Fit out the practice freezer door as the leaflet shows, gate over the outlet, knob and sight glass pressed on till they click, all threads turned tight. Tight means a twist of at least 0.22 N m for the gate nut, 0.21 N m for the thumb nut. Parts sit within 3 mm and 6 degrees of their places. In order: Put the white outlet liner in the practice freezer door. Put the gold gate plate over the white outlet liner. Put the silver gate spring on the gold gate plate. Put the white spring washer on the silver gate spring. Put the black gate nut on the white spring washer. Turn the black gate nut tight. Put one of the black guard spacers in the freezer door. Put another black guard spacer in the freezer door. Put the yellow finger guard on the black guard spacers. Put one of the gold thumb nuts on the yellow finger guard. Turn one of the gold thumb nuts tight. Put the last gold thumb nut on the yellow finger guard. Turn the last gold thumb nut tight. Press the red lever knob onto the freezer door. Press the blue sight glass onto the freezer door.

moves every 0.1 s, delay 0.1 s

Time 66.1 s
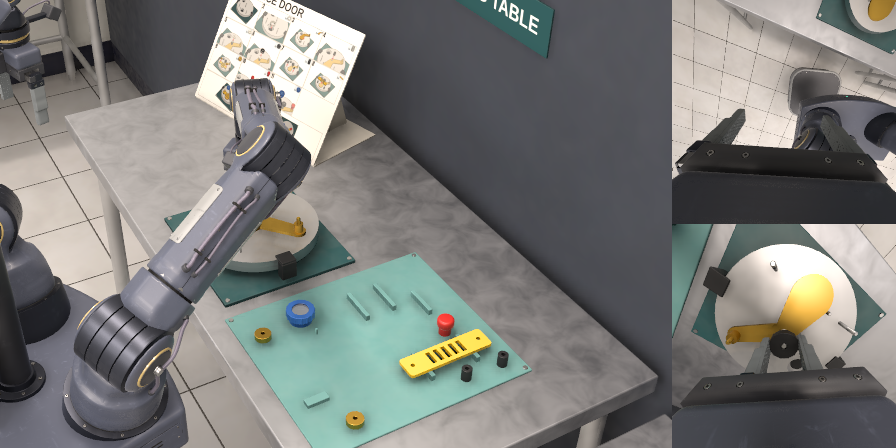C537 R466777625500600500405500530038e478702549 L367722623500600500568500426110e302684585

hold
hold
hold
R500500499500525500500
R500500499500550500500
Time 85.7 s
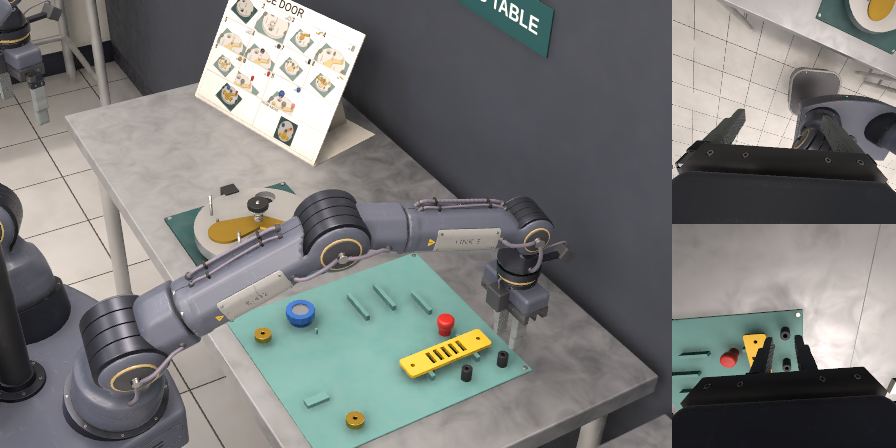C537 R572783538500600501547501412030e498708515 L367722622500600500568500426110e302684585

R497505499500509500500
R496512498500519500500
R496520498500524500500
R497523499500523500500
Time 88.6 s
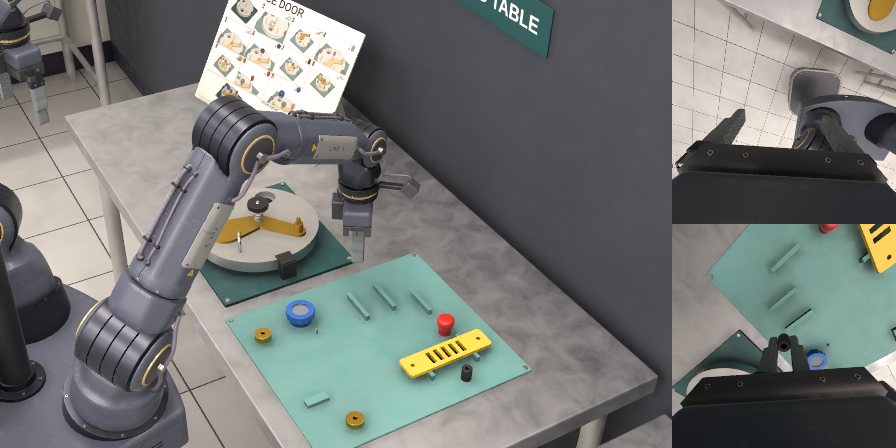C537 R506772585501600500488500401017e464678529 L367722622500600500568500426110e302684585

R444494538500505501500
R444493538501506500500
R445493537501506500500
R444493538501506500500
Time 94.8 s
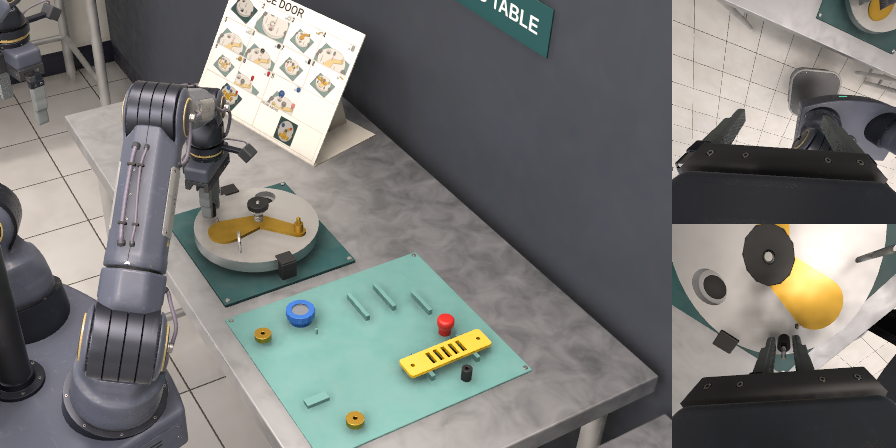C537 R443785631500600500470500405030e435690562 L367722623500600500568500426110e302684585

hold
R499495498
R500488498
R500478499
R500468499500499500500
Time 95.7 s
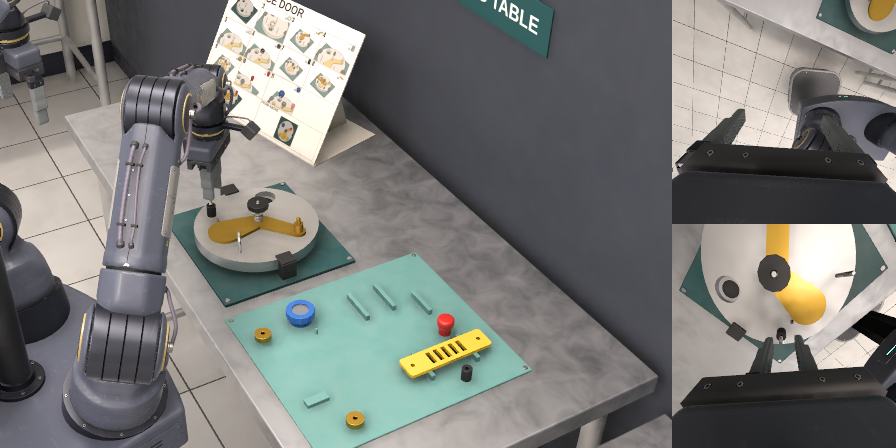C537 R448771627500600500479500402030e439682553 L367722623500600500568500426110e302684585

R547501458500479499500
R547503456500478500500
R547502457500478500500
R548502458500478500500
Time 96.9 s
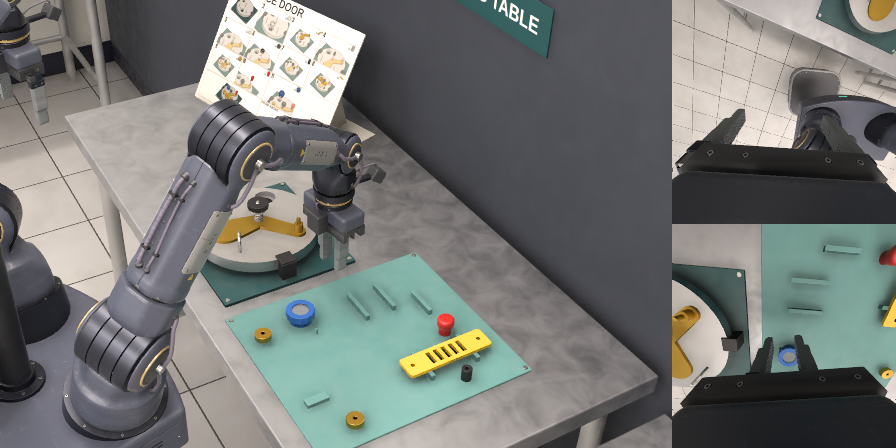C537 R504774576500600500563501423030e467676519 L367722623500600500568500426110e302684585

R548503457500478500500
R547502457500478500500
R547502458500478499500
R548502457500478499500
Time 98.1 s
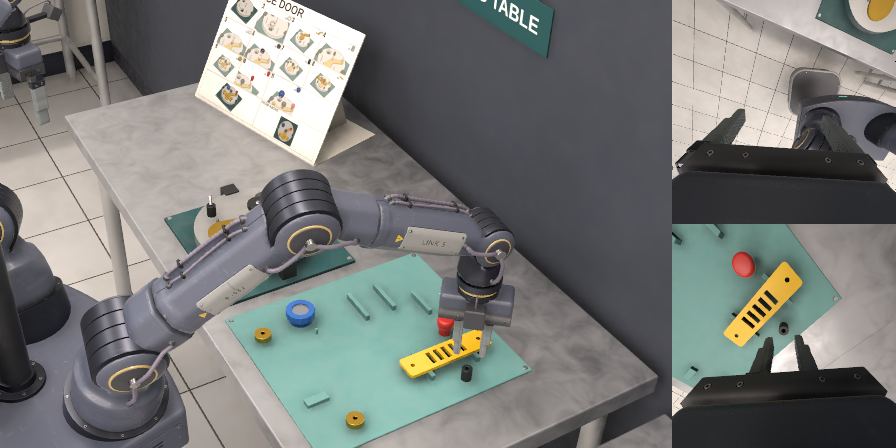C537 R555781528500600501598501479030e488692502 L367722622500600500568500426110e302684585

hold
R499499500
hold
hold
hold
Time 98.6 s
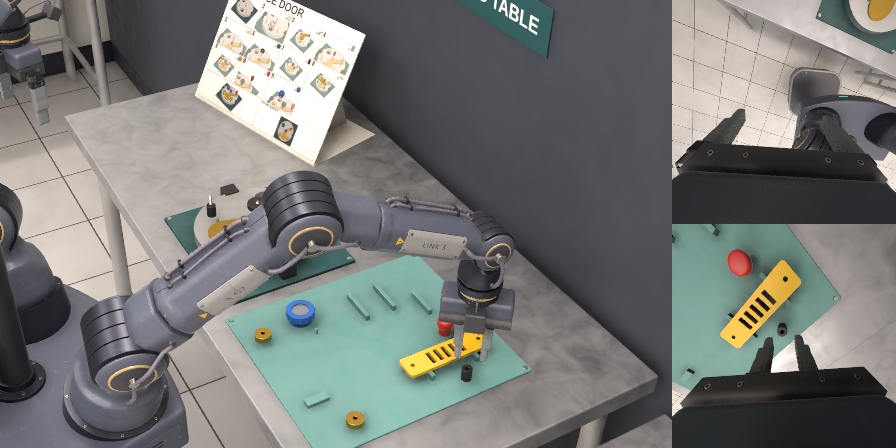C537 R555782528500600500598500479030e489692502 L367722622500600500568500426110e302684585

hold
R498499501
hold
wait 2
R499505500500495500500
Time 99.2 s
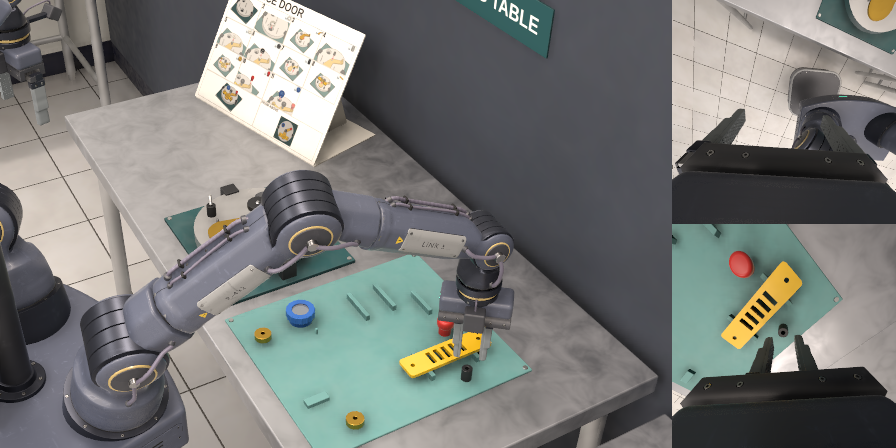C537 R555782529500600500598500479030e488692502 L367722622500600500568500426110e302684585

R498513501500491500500
R498522501500489500500
R498526501500488500500
R498521500500492500500
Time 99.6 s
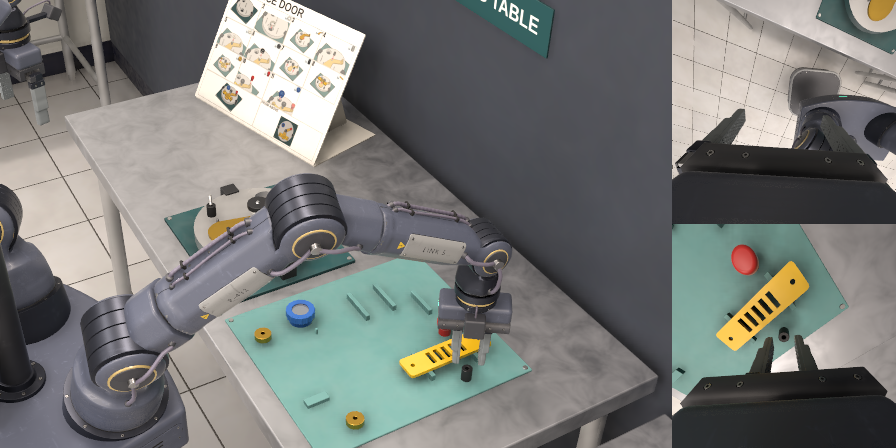C537 R555789529500600500600500491030e491695503 L367722622500600500568500426110e302684585

R498513500500497500480
R499505500
hold
hold
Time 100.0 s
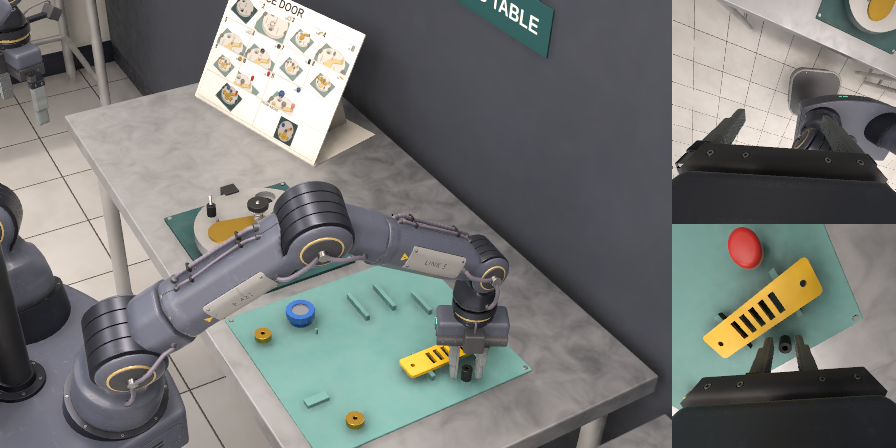C537 R554794530500600500600500496021e492696503 L367722622500600500568500426110e302684585

hold
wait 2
R499500499500500499504
hold
R499499499500500500500
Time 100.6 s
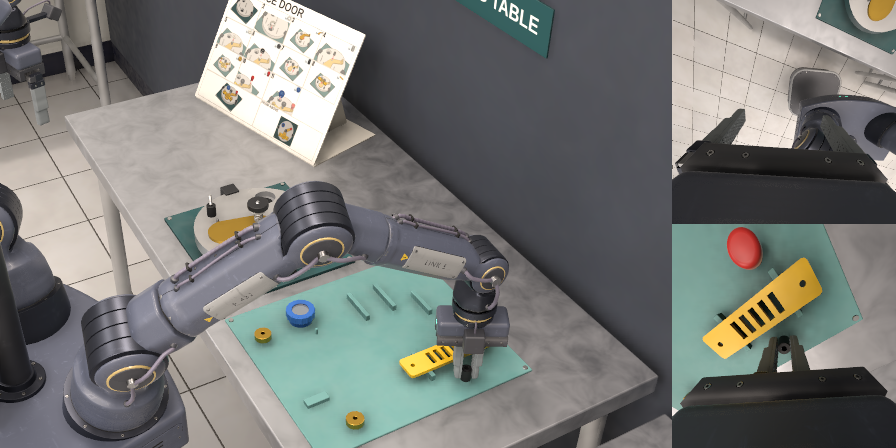C537 R555794530500600500600500496017e492696503 L367722622500600500568500426110e302684585

hold
hold
hold
R499492500
R498482501500501500500
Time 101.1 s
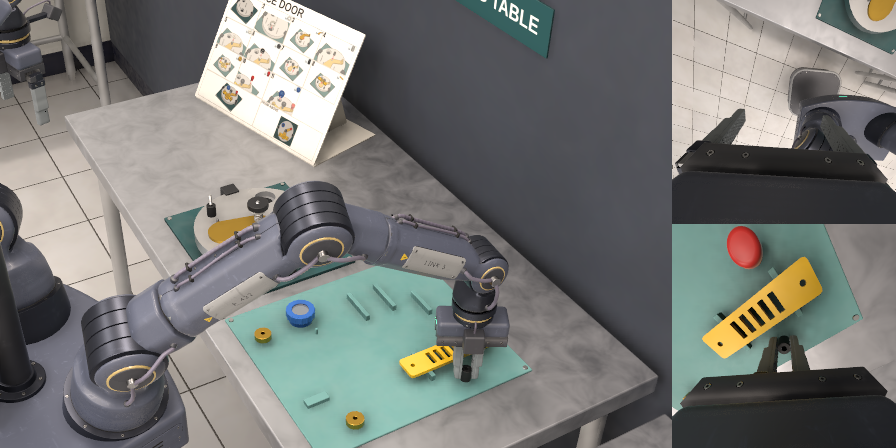C537 R554794529500600500600500496017e492696503 L367722622500600500568500426110e302684585

R493469505500503500500
R484463511500505500500
R470467520500507500500
R457477529500508500500
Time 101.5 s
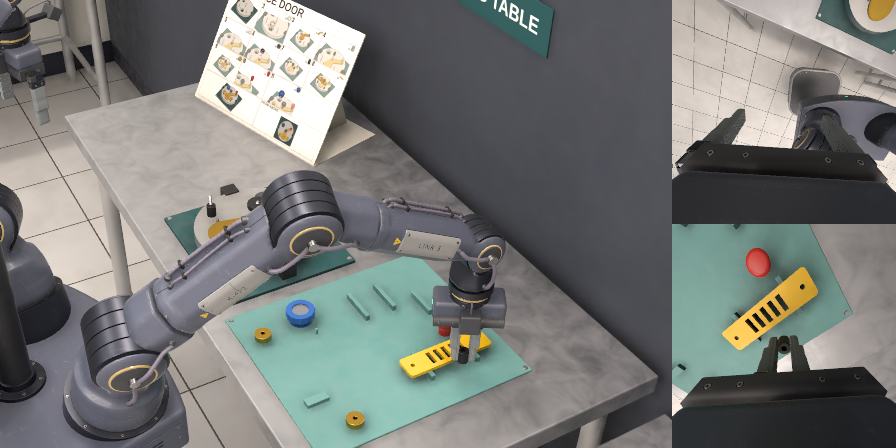C537 R552783532500600500600500492017e487690502 L367722622500600500568500426110e302684585

R450485535500508500500
R447489537500508500500
R447492536500508501500
R448492536500508501500
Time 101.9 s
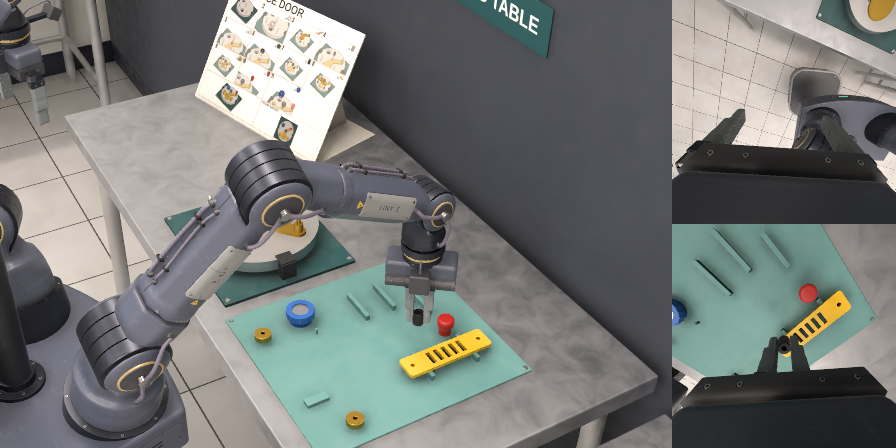C537 R533776546501600500598499480017e477681505 L367722622500600500568500426110e302684585

R448492536500508501500
R448492536500508500500
R448492536501508500500
R448492536501508500500
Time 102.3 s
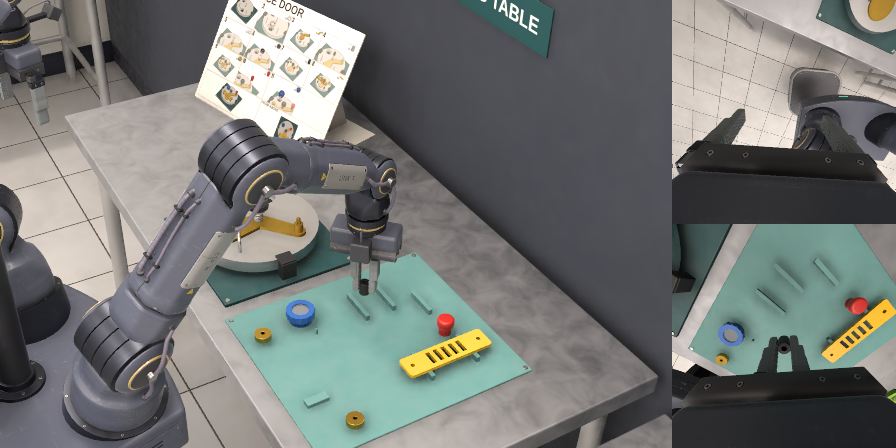C537 R509773564501600500595499468017e467675510 L367722622500600500568500426110e302684585

R448492536500509501500
R448493536500509501500
R448493536500508501500
R447492536500508500500
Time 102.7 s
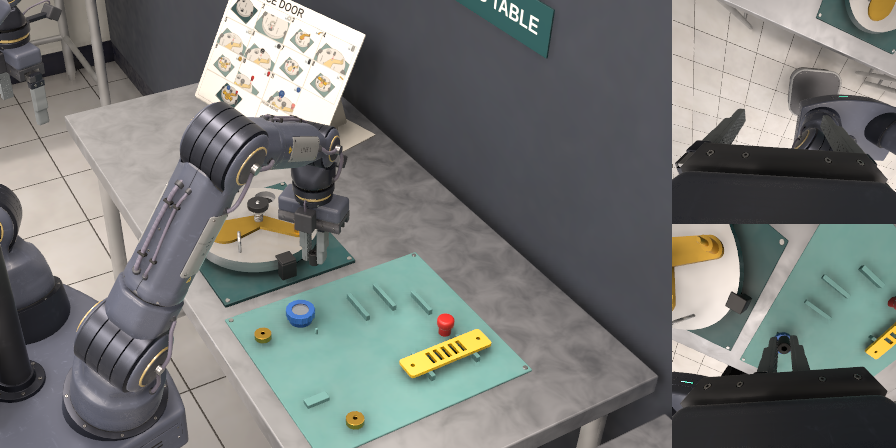C537 R487770580500600500590500456017e462673518 L367722622500600500568500426110e302684585

R449492536501508500500
R449493535501507500500
R455498531
R462504526500502500500
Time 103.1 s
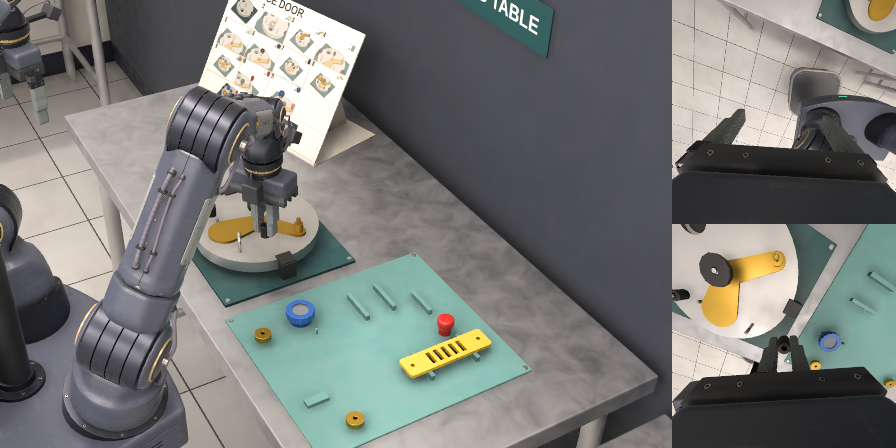C537 R469767594501600500585500448017e457673525 L367722623500600500568500426110e302684585

R477508515
R491509505
hold
R501502499
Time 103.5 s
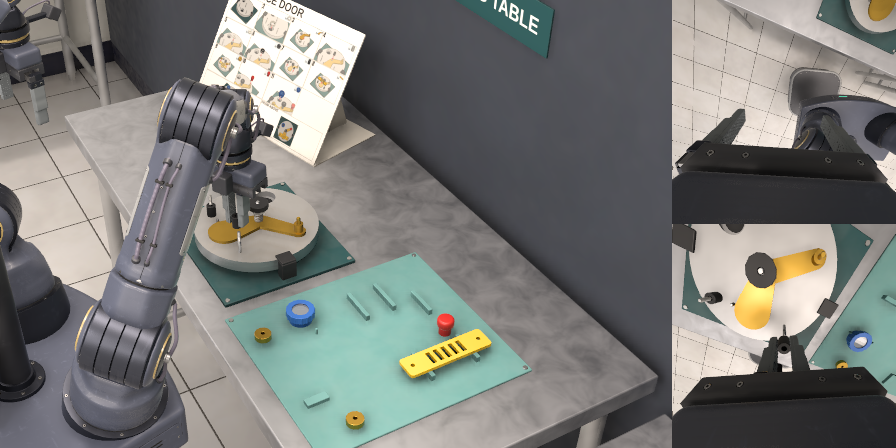C537 R458770602501600500584499446017e454674533 L367722623500600500568500426110e302684585

hold
R500499499
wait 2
R501499498
hold
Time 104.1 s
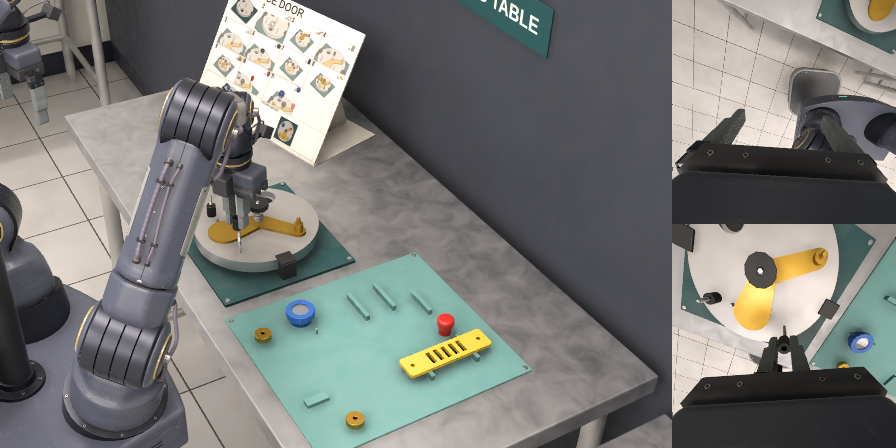C537 R458771602501600500584499446017e454675533 L367722623500600500568500426110e302684585

hold
R500500498
hold
hold
hold
R500499499
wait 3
R500500499
R501502500
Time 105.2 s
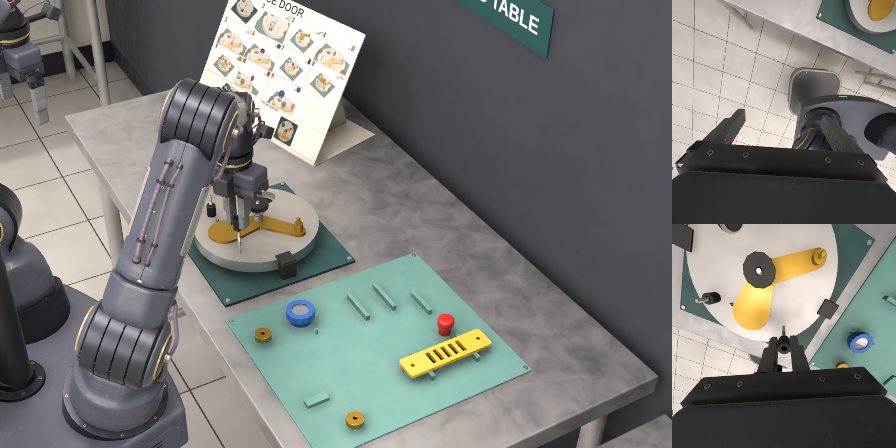C537 R459771602501600500584499446017e454675533 L367722623500600500568500426110e302684585

R501504500
R501505500
R500506499
R500506498
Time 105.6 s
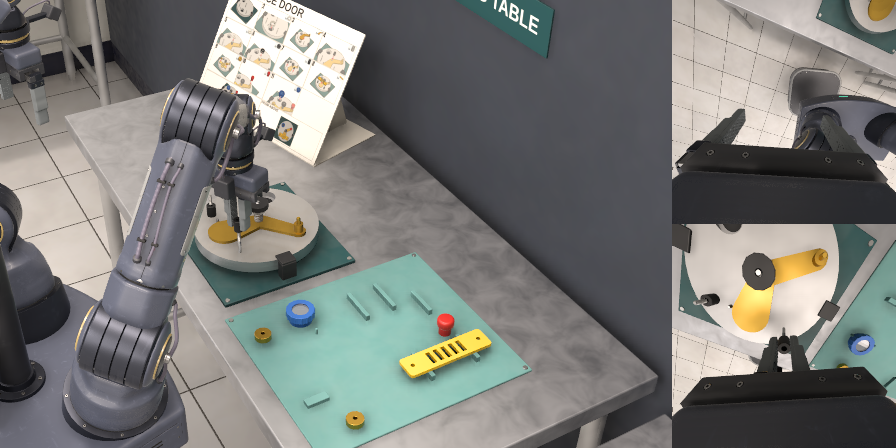C537 R459772603501600500584499446017e454675535 L367722623500600500568500426110e302684585

R500505498
R500505499
R500505499
R500505499
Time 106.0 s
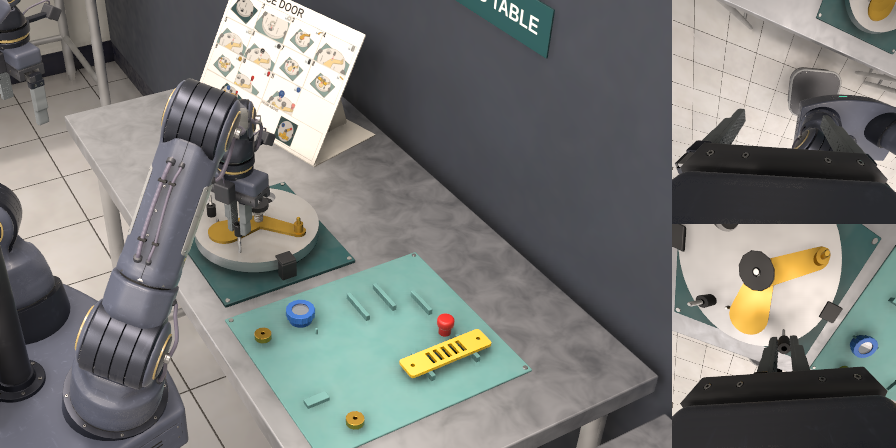C537 R459775602500600500584500446017e455676535 L367722623500600500568500426110e302684585

R500504498
R500505498
R500505499
R500505499
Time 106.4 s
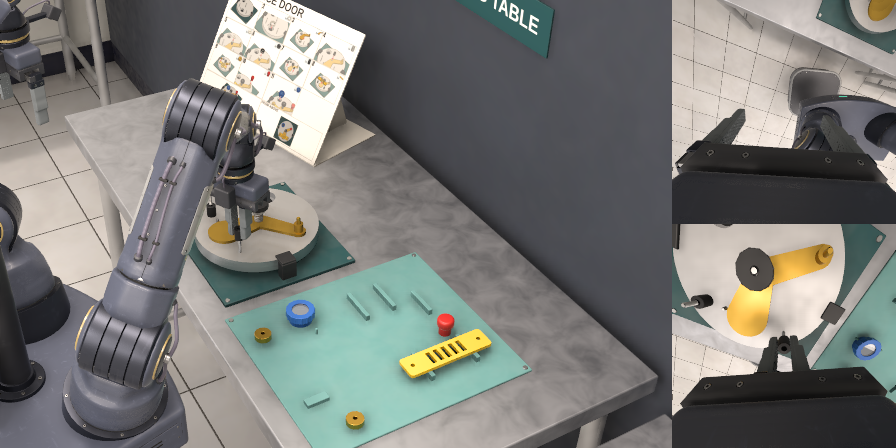C537 R459777602500600500584500446017e455676536 L367722623500600500568500426110e302684585

R500504499
hold
hold
R498502499
R498502500
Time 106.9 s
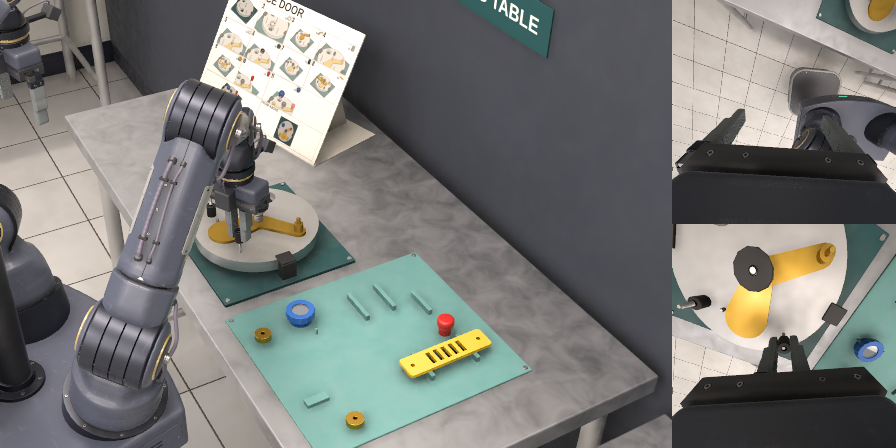C537 R459778602501600500584500446017e455677537 L367722623500600500568500426110e302684585

R497502500
hold
hold
R499505499
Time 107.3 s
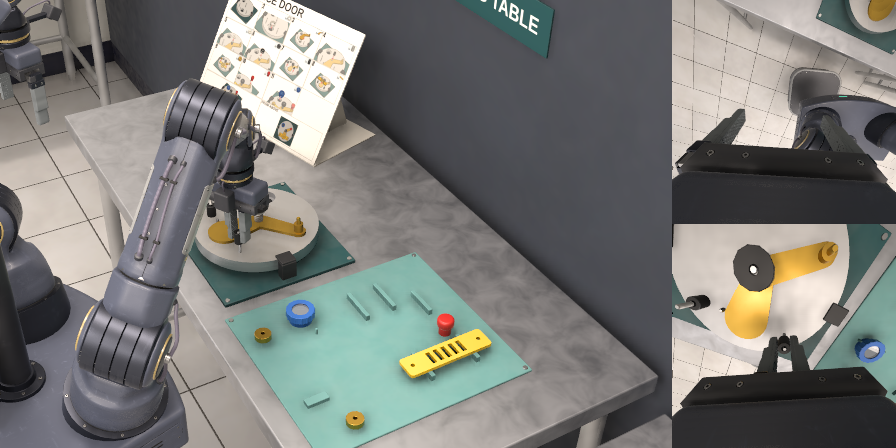C537 R459779603501600500584499446017e455677537 L367722623500600500568500426110e302684585

R500511499
R500514499
R501512498
R500507498
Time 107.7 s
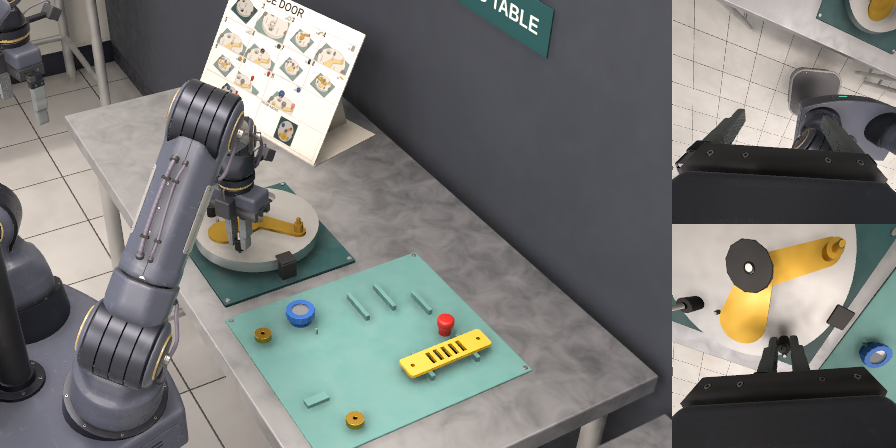C537 R459783603500600500584500446017e455678539 L367722623500600500568500426110e302684585

hold
hold
R500500499500500500513
hold
hold
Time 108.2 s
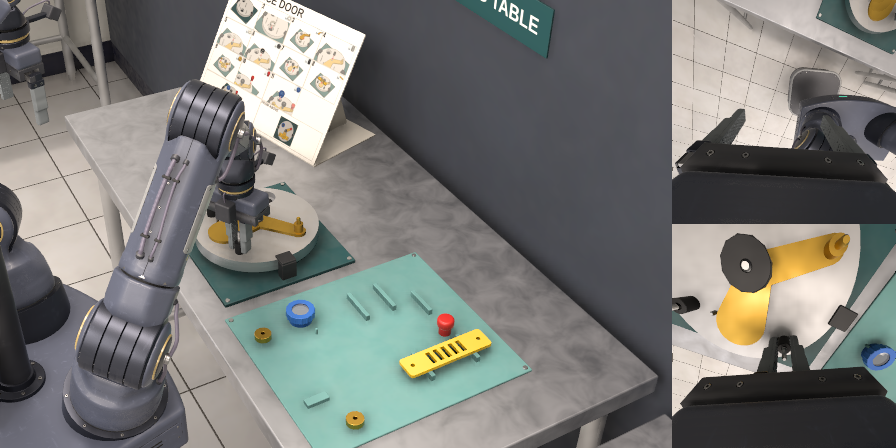C537 R459785602501600500584499446017e456679540 L367722623500600500568500426110e302684585

hold
R501495499501500500524
R501488499
R503476497500502500500
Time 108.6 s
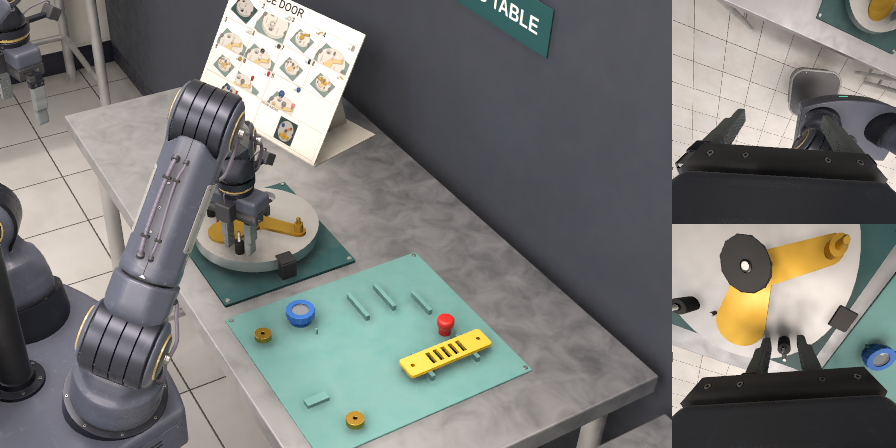C537 R459784603500600500584500446051e455678539 L367722623500600500568500426110e302684585

R507465493500505500500
R516462487500506500500
R527467480500507501500
R538477474500507501500
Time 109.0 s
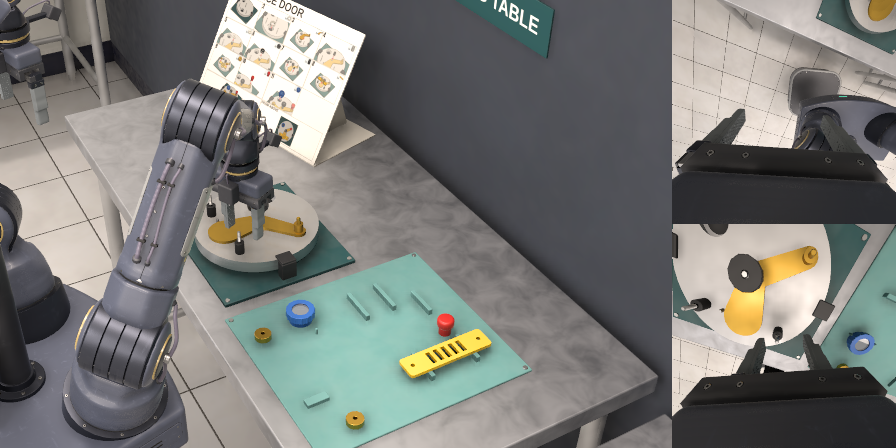C537 R462772600501600500581500442054e455674532 L367722623500600500568500426110e302684585

R546487468500508500500
R549497465499508500500
R551502464500508500500
R553505464500508500500
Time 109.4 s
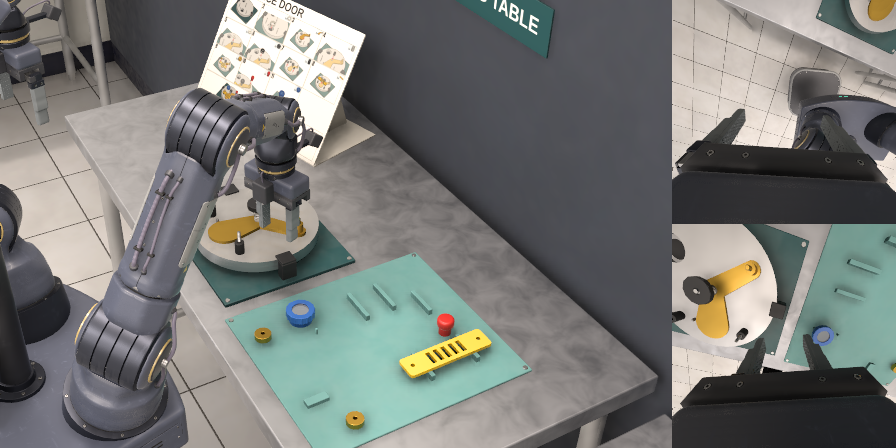C537 R480765588500600500574500433054e459672520 L367722622500600500568500426110e302684585

R553505464500509499500
R550505465500508499500
R551505465500508500500
R552505464500508500500
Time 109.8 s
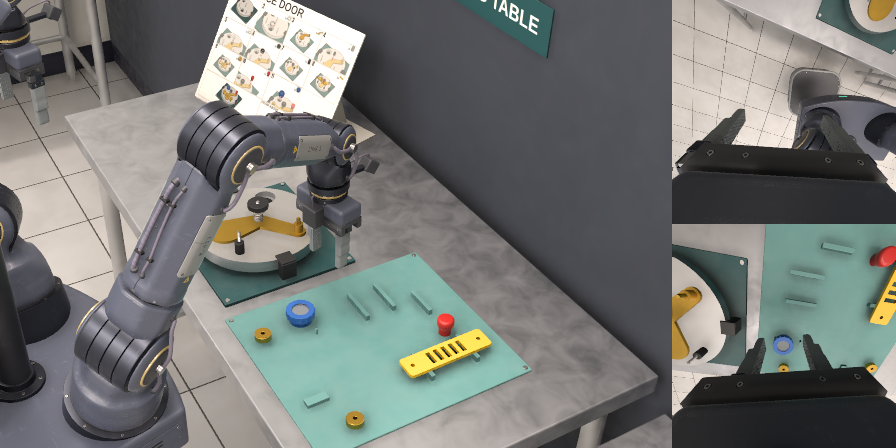C537 R501768573500600500566500425054e464673514 L367722622500600500568500426110e302684585

R552505464500509500500
R551505464500509499500
R551505465500508499500
R550507466500507500500
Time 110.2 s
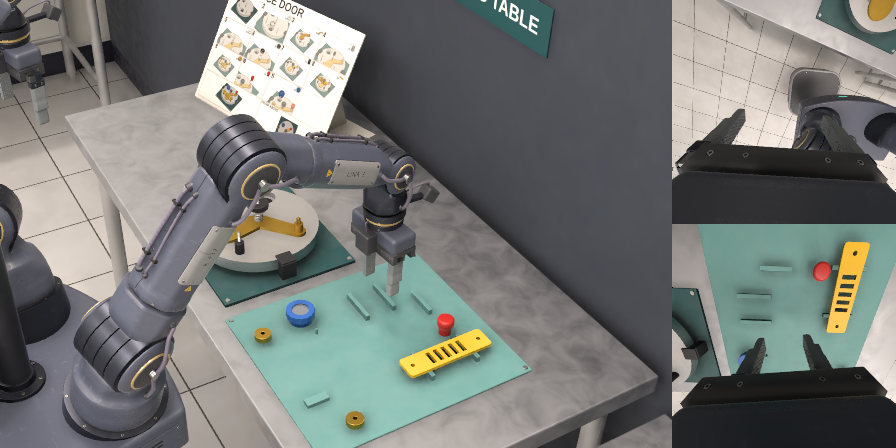C537 R523770557500600501556501417054e470677511 L367722622500600500568500426110e302684585

R550511465500508500500
R542518471499506499500
R531526478
R516526488
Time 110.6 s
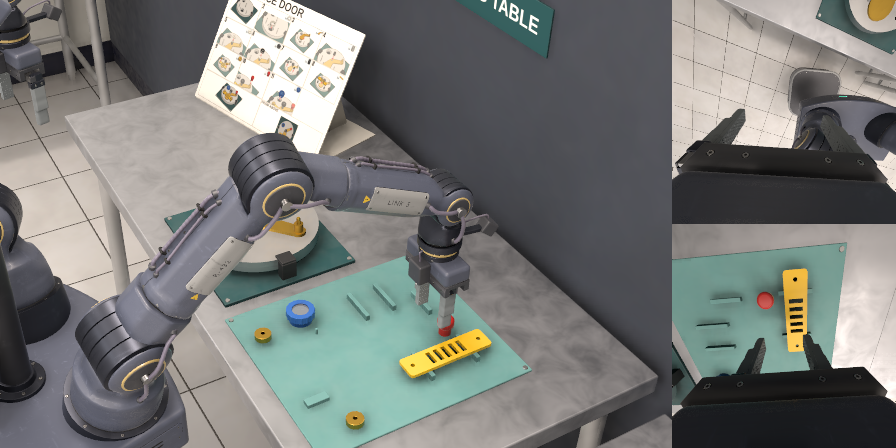C537 R544777542500600500547500412054e482686511 L367722622500600500568500426110e302684585

R506520494
R501510499
hold
hold
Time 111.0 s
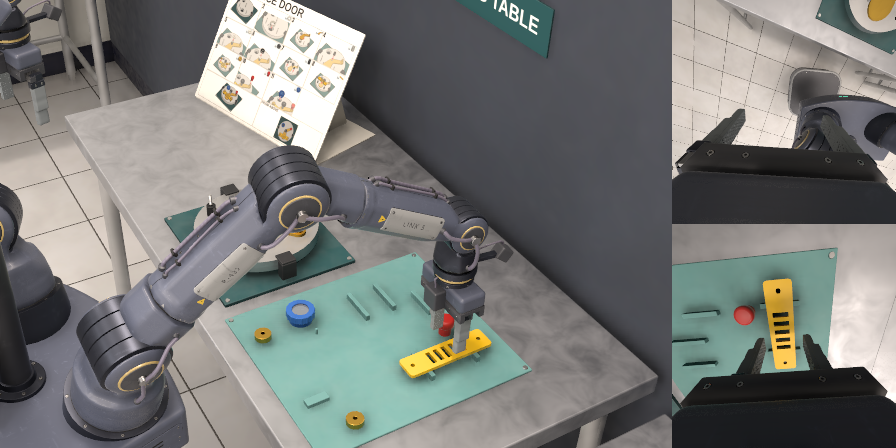C537 R547784540500600500547500412054e484688511 L367722622500600500568500426110e302684585

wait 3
R499499500
hold
R499500500
hold
hold
R499505500
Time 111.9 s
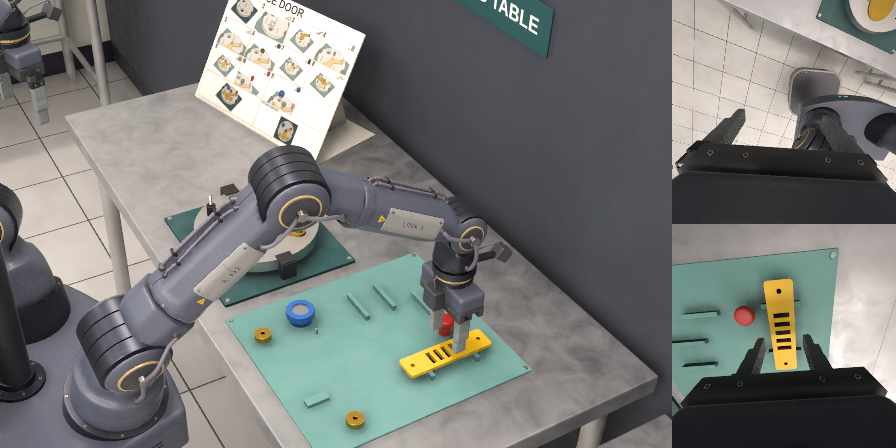C537 R547784540500600500547500412054e484688511 L367722622500600500568500426110e302684585

R499511501
R499519501
R500522501
R500519500
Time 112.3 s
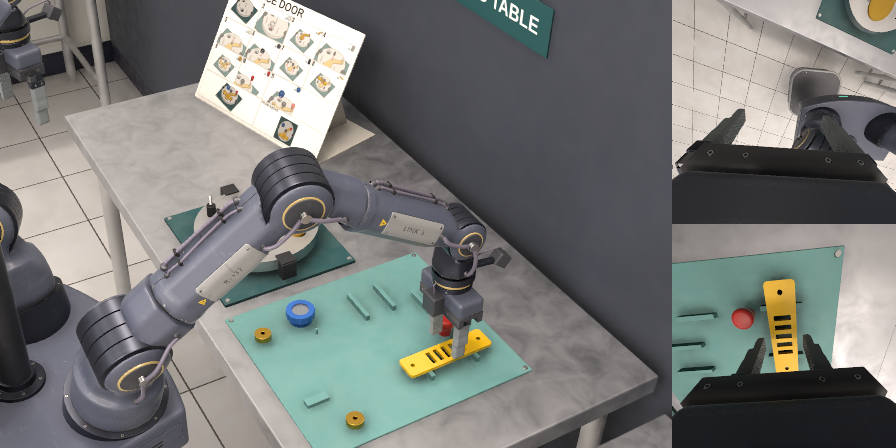C537 R547789540500600500547500412054e486690512 L367722622500600500568500426110e302684585

R499513500501500500481
hold
R499501499
hold
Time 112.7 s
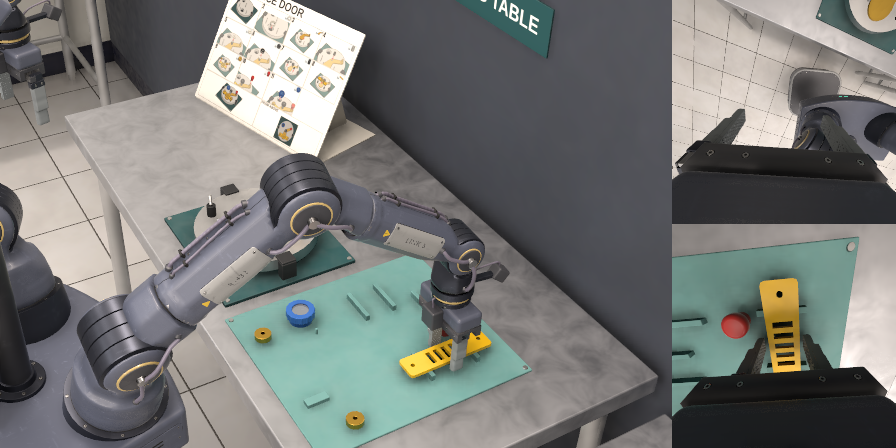C537 R547795541500600500547500412047e488692513 L367722622500600500568500426110e302684585

hold
hold
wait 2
R500491500
R499482500
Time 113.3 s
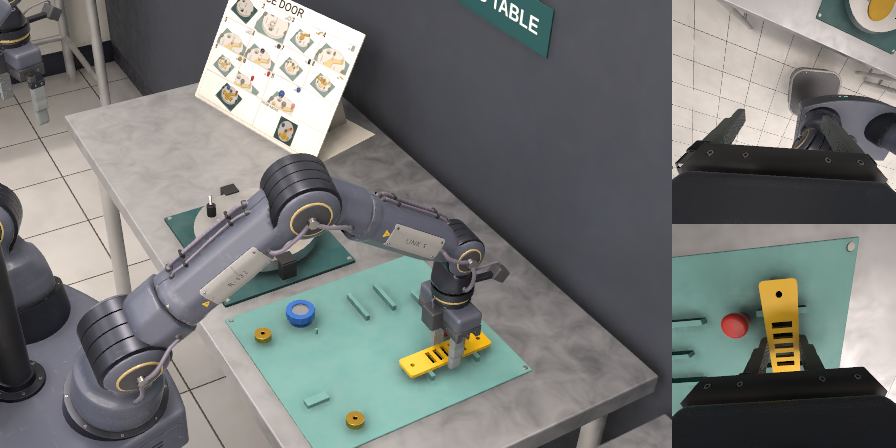C537 R547795540500600500547500412041e488692513 L367722622500600500568500426110e302684585

R494472504500495500500
R486468509500490500500
R472473521500483500500
R458482530500478500500
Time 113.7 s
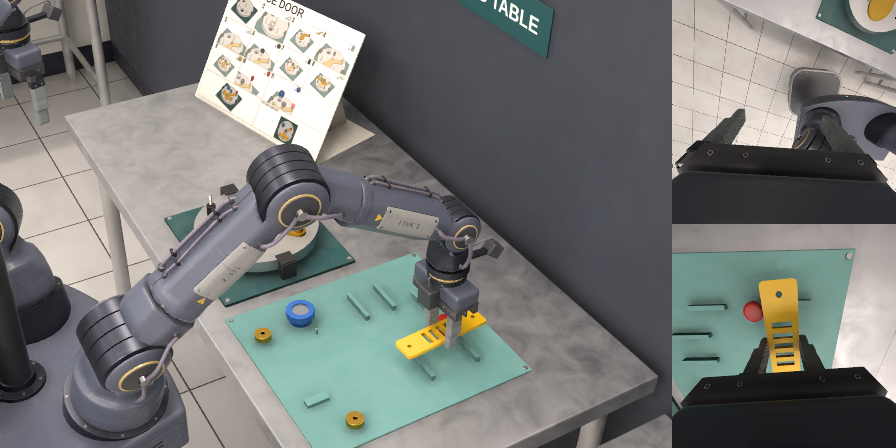C537 R542782545500600501558500419041e482686511 L367722622500600500568500426110e302684585

R450489536499475500500
R447491539500475500500
R446493540500474500500
R447492537500475500500
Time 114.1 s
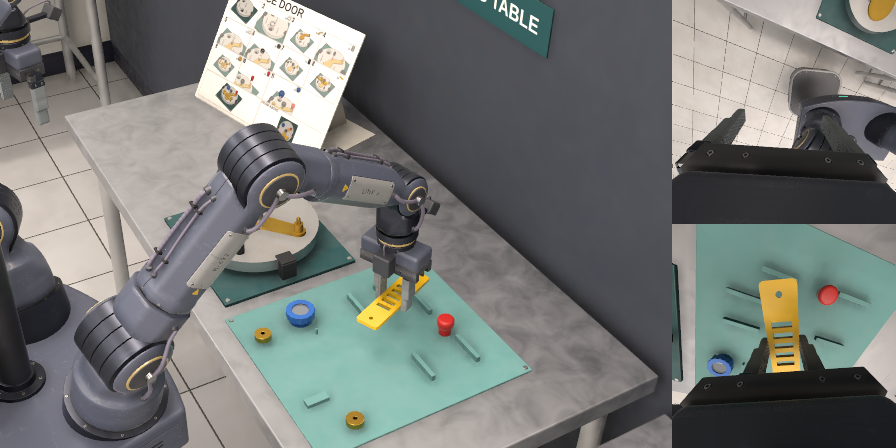C537 R524779560501600500581500441041e475681513 L367722622500600500568500426110e302684585

R446492539500474501500
R448492538500475501500
R447493539500474500500
R446492538500474500500
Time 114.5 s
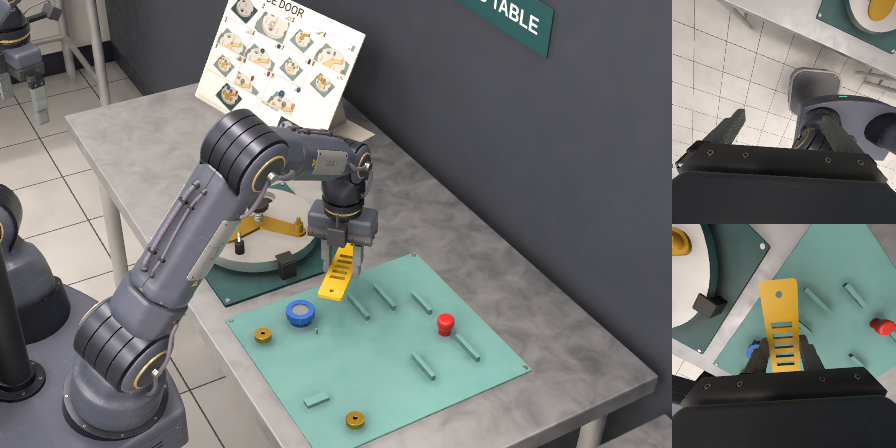C537 R502776577500600500597500475041e470678517 L367722622500600500568500426110e302684585

R448492537500475500500
R448492538500475501500
R448492538500474501500
R449492538501475500500
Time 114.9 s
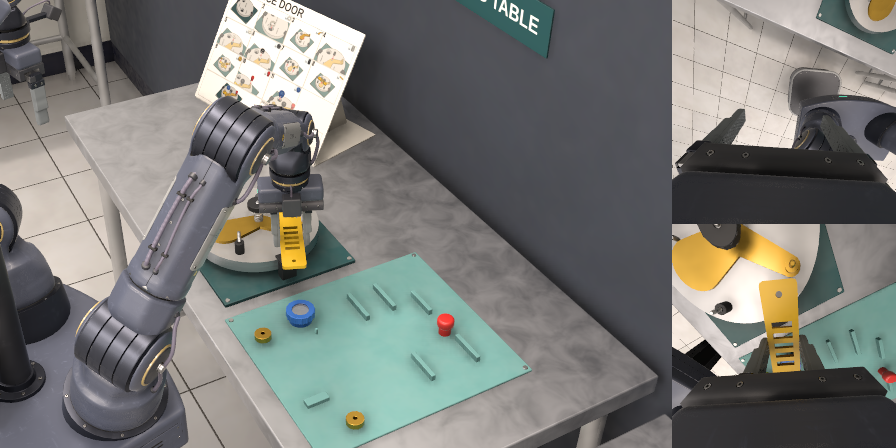C537 R480773594500600499599500512041e466677525 L367722623500600500568500426110e302684585

R448492538501476500500
R448493537501478500500
R454498532500486500500
R462504527
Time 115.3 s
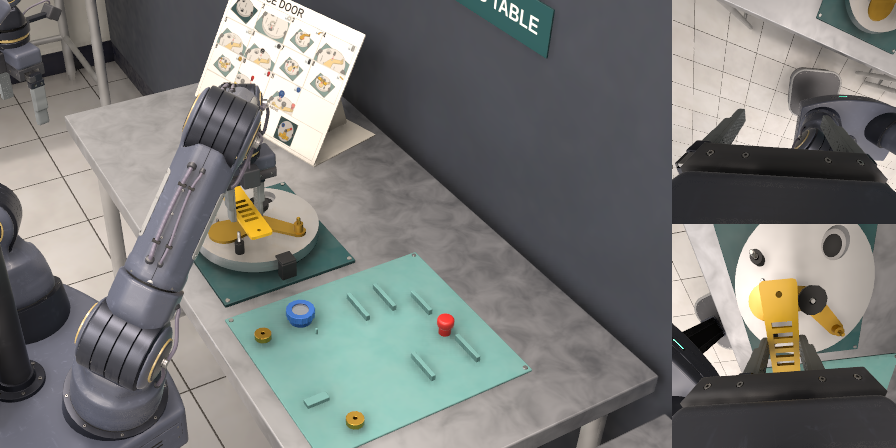C537 R459770610500600500589500545041e461680537 L367722623500600500568500426110e302684585

R477508517
R490509506
R498505500
R500502498
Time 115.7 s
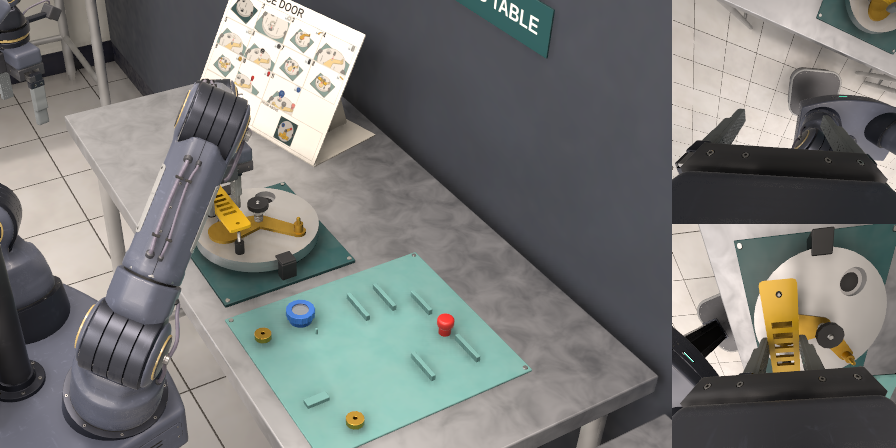C537 R451774617500600500589500546041e457683546 L367722623500600500568500426110e302684585

hold
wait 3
R501499498
hold
hold
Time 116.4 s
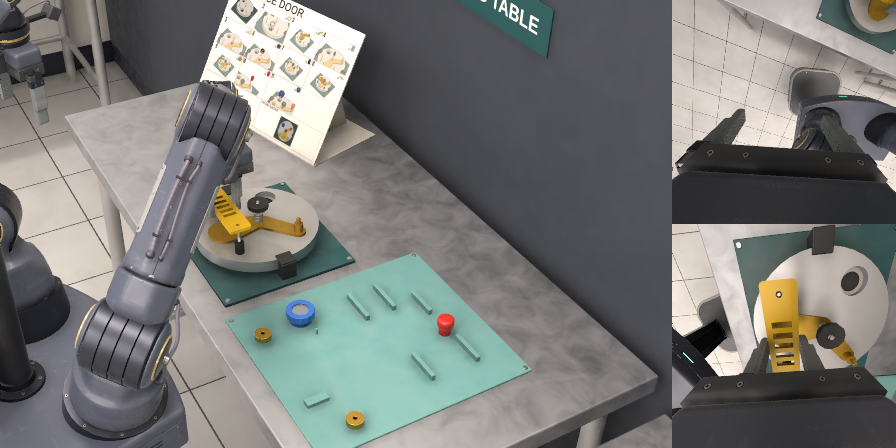C537 R451774617500600500589500546041e457683546 L367722623500600500568500426110e302684585

R500499498
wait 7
R500500498
R500502498500499500500
R500504498
R500505499
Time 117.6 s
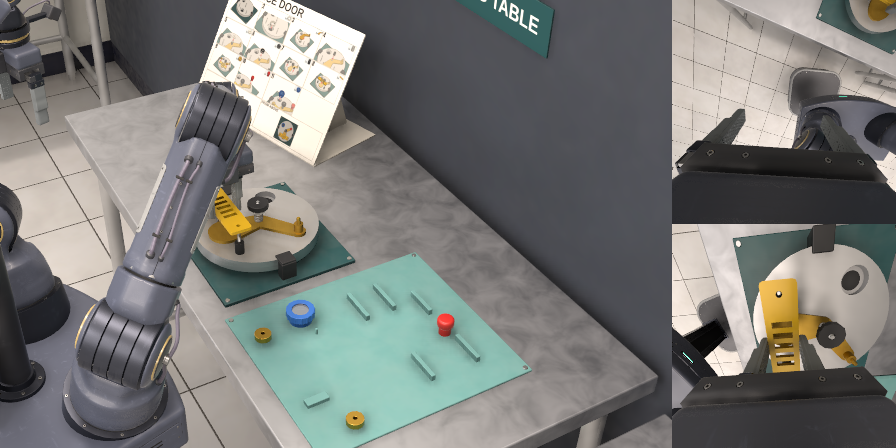C537 R451774617500600500589500546041e457683546 L367722623500600500568500426110e302684585

R500505499
R500505498
R500505498
R500505498
